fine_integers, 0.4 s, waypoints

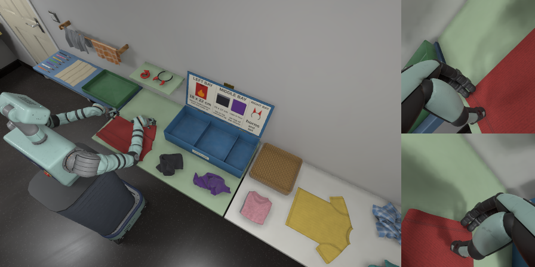R 575 -110 24, -1 0 -100, 100 -1 -1, 26, tips 13 20 104, 18 58 105, 3 59 105. L 506 187 26, 0 1 -100, -100 0 0, 26, tips 13 -20 104, 18 -58 106, 3 -59 105. Base. Camera -81 -924 1385, 48 28 -83, 51 -86 1
57508,-10972,2438,-22252,-22132,67,2647,1252,1957,10439,1759,5845,10547,318,5883,10475,50650,18721,2563,-22166,22184,146,2647,1265,-1972,10425,1776,-5846,10558,346,-5912,10547,0,0,0

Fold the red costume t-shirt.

57557,-11013,1747,-22251,-22129,69,2684,1233,1939,10443,1760,5828,10539,315,5875,10478,50689,18688,1880,-22168,22186,147,2632,1271,-1941,10430,1778,-5825,10539,342,-5968,10581,-10,1,0
